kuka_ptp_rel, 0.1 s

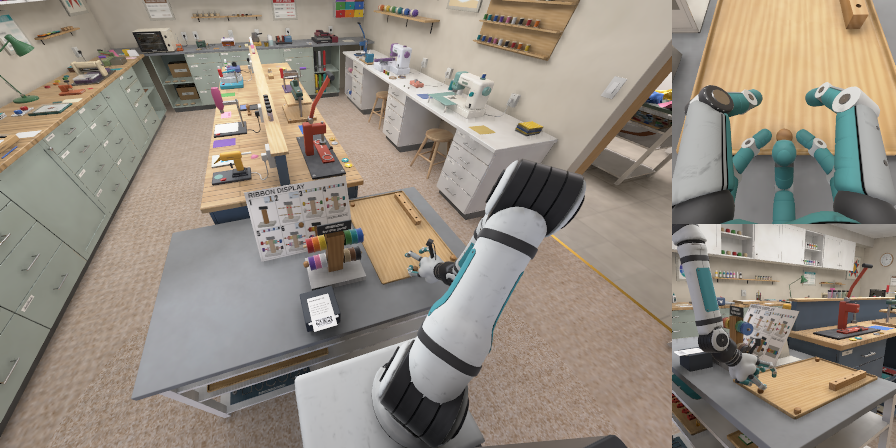R joints 54 39 128 113 39 -19, 465 -306 48, 71 1 -70, -57 -59 -58, 50, tips 0 -53 147, 50 -17 147, 14 19 147, 13 -17 94, -23 -8 147. Torso joints 675. Base. Camera 20 162 844, 67 -20 -71, -28 -96 0

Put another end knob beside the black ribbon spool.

PTP_REL {A1 -0.09, A2 0.98, A3 -0.39, A4 0.74, A5 0.23, A6 -0.85}
GRIP(49.2)
